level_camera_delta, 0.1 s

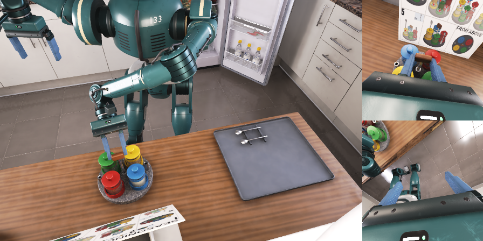R -467 409 676, 0 100 0, -99 0 13, 110. L -221 636 441, 27 59 -76, -94 0 -33, 39. Base. Camera 785, -1 73 68, 100 2 0

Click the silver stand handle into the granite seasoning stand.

R500500501 L500499500499500500515 B500500500
